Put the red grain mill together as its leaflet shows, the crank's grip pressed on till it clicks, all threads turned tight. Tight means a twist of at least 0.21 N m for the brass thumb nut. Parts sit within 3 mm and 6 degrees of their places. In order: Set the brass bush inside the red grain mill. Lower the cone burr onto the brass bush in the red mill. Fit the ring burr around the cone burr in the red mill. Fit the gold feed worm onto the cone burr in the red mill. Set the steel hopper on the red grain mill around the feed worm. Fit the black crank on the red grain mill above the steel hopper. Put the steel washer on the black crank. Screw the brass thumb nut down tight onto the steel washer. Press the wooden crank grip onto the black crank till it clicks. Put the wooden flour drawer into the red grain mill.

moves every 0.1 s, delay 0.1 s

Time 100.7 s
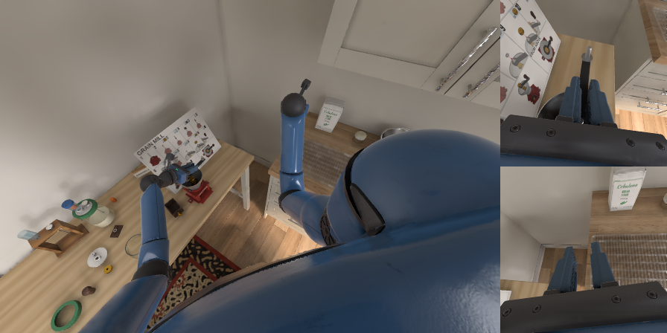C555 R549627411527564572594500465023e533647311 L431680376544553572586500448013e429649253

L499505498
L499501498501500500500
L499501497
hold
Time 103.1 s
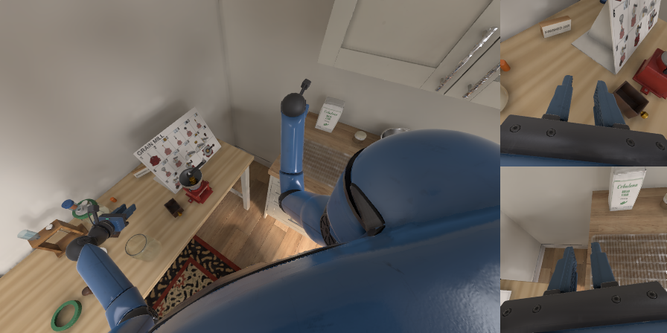C555 R549627411527564572594500465023e533647311 L361690326498556583600501502032e424657226

L457527471495489501500
L459528471495489500500
L462530471495489499500
L466530473496489499500
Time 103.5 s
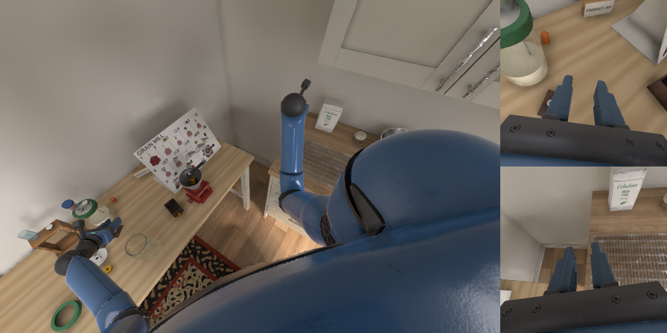C555 R549627411527564572594500465023e533647311 L343702314485562577598501518032e419656225

L474523481498491499500
L484516488500493498500
L492509494
hold
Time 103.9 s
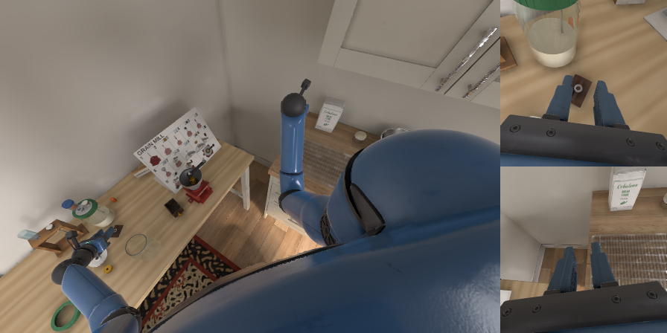C555 R549627411527564572594500465023e534647311 L334710307477564574595500530032e415654226

hold
hold
hold
hold
L499503499
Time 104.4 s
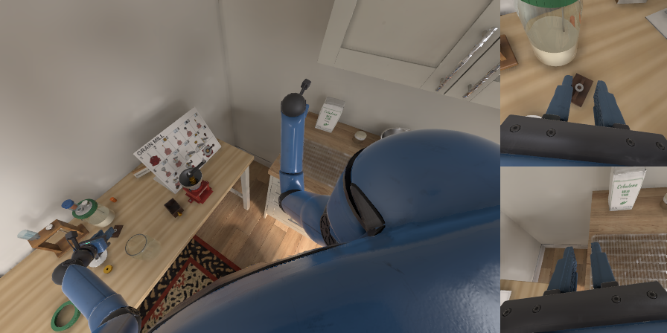C555 R549627411527564572594500465023e533647311 L334711307477564573595500530032e414654226

hold
hold
L498507501500494500500
L497512504500489500500
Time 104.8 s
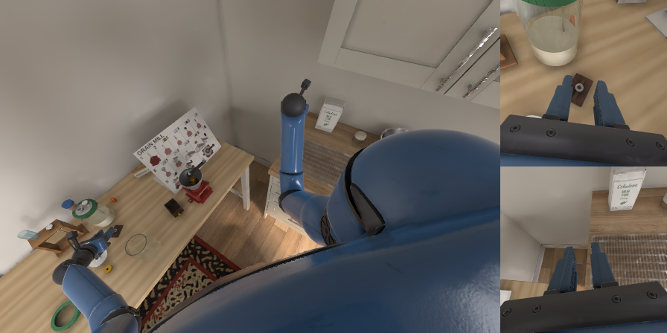C555 R549627411527564572594500465023e534647311 L333711307476564573595500532032e414654226

L496516506500490500500
L495519507500492500500
L494520507500495500500
L495519506
